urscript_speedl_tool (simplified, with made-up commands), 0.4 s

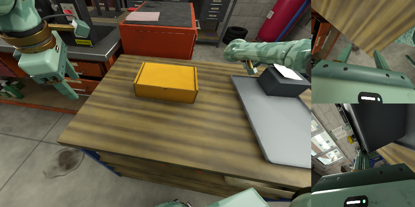R 545 287 483, 97 23 -8, -21 96 18, 0. L -230 217 250, -5 99 16, 30 17 -94, 65. Base. Head -16 50. Camera 378, 0 77 64, 100 0 0

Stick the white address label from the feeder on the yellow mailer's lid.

right: speedl(in_tool([-0.003, -0.088, -0.023, 0.00, -0.11, 0.40]), a=5)
right: rq_move(255)
left: speedl(in_tool([0.000, 0.000, 0.000, 0.00, 0.00, 0.00]), a=5)
left: rq_move(104)
set_base([0.000, 0.000, 0.000])
set_head([0.00, 0.00])
